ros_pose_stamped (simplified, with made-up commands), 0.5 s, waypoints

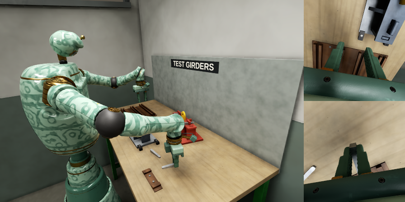R 487 -391 913, 2 0 -100, -15 -99 0, 11. L 478 164 1059, 0 -1 -100, -99 -15 0, 40. Base. Camera 238 -953 1440, 26 91 -32, 95 -30 -8
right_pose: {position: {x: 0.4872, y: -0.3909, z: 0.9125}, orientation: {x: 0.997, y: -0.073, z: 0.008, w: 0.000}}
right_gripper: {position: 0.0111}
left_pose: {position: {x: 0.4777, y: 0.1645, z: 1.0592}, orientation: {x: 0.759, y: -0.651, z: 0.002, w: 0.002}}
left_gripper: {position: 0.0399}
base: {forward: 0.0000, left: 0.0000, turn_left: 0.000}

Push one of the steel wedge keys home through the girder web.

right_pose: {position: {x: 0.4695, y: -0.3547, z: 0.9214}, orientation: {x: 0.993, y: 0.115, z: 0.008, w: 0.000}}
right_gripper: {position: 0.0000}
left_pose: {position: {x: 0.5396, y: 0.2741, z: 1.0606}, orientation: {x: 0.760, y: -0.650, z: 0.002, w: -0.002}}
base: {forward: -0.0001, left: 0.0001, turn_left: 0.000}
